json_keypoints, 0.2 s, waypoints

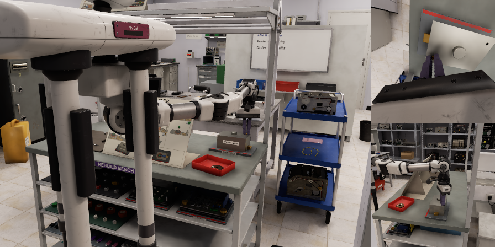R 875 -276 94, 0 0 -100, -42 91 0, 8. Base. Camera -595 -588 514, 89 38 -25, 40 -92 1
{"arm": {"points": [875.8, -275.3, 214.5, 881.2, -288.2, 94.5, 869.6, -263.2, 94.4]}, "base": [0.0, 0.0, 0.000]}

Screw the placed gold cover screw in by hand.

{"arm": {"points": [876.2, -276.2, 215.5, 881.4, -298.1, 95.7, 870.5, -257.0, 95.3]}}
